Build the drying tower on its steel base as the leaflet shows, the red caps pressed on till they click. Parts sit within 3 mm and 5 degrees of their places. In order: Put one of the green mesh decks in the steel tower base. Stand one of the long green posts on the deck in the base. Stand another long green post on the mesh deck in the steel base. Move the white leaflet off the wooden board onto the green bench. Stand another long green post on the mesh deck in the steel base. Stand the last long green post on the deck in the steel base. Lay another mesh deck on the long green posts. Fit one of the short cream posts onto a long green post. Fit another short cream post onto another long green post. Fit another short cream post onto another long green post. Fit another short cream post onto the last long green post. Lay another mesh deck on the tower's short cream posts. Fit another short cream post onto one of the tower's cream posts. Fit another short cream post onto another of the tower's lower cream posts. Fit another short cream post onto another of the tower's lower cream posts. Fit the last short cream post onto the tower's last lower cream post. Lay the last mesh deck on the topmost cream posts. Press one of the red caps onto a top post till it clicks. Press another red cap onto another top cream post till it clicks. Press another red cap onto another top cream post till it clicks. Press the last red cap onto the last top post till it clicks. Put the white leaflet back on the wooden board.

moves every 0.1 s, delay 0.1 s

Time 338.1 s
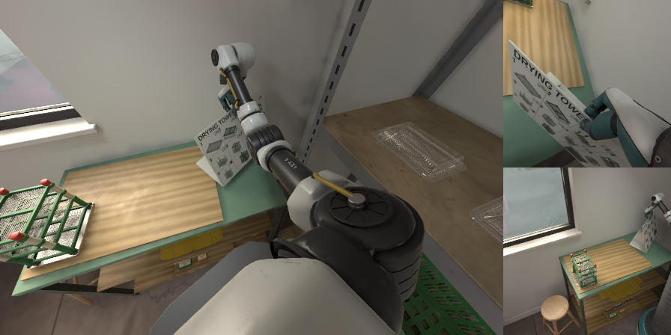C552 R481604409524596487416527548000t516540624i520553626m505551624r490543556l478542551e510583336 E460552

R492496495500515499500
R492496494500515500500
R491496493501515500500t501533483i498483492m499486492
R492496494500515500500
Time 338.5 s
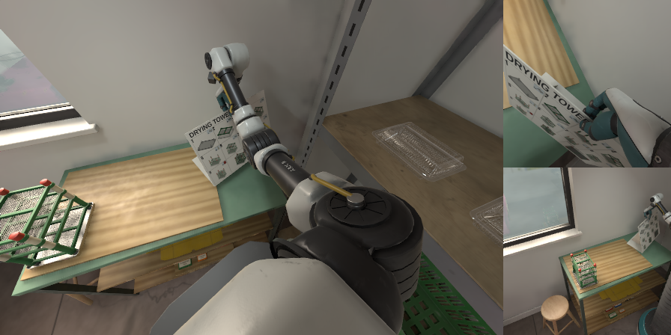C552 R478603408521596482429528564000t516540624i522552625m506551624r490543556l478542551e508585335 E460552

R491496494500516500500
R491496494500516499500t503532483i502482491m499485491
R490497493500515499500
R490497493500515500500
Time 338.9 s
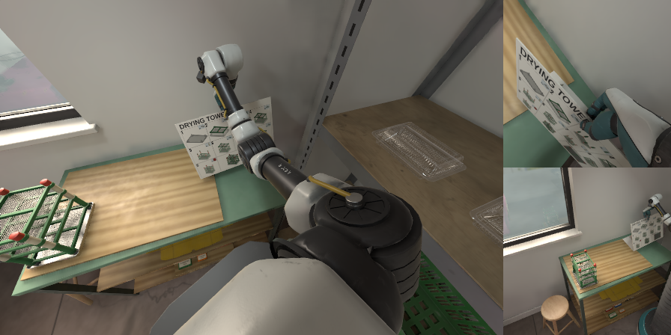C552 R474603406517596478444528578000t515540624i518553625m505550624r490543556l478542551e504587333 E460552

R490497493500515500500t499533483i497484493m498487492
R490497493500515500500i496486494
R491497493500513500500m497484490
R493497494500512499500
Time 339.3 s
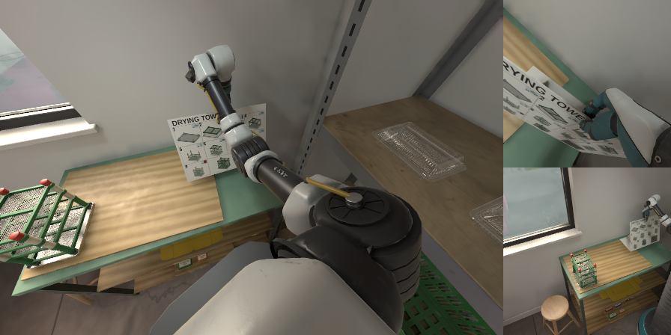C552 R470603404512596475462528588000t515540624i522552625m507552625r490543556l478542551e500588330 E460552

R494497495500509499500
R494497496500506500500
R496497496500503500500
hold
